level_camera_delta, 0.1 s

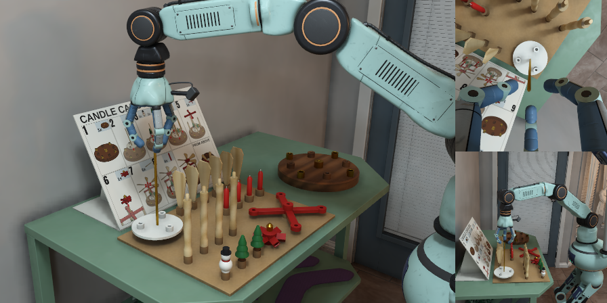R -157 374 1061, 0 100 0, -63 0 -78, 42, tips 0 -29 146, 25 14 146, -25 14 146. Base. Camera 1436, 1 35 94, 100 -2 0

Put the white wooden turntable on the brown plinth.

R500505500500500500499t500502500i498499500m502499500
